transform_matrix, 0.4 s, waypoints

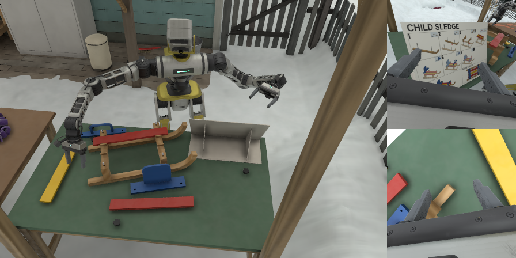R 520 -600 159, 38 -11 -92, -54 -83 -13, 80. L 317 404 264, 59 -78 -19, -80 -60 -3, 110. Base. Camera 1550 -228 1318, -70 15 -69, 18 98 2
right matrix: 0.750 -0.542 0.379 0.520 -0.546 -0.831 -0.108 -0.600 0.373 -0.126 -0.919 0.159; gripper: 0.080
left matrix: 0.093 -0.799 0.594 0.317 -0.165 -0.601 -0.782 0.404 0.982 -0.026 -0.187 0.264; gripper: 0.110
base: 0.000 0.000 0.000

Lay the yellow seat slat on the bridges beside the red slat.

right matrix: 0.775 -0.265 0.573 0.471 -0.213 -0.964 -0.159 -0.726 0.595 0.001 -0.804 0.133
left matrix: 0.093 -0.799 0.594 0.317 -0.165 -0.601 -0.782 0.404 0.982 -0.026 -0.188 0.264
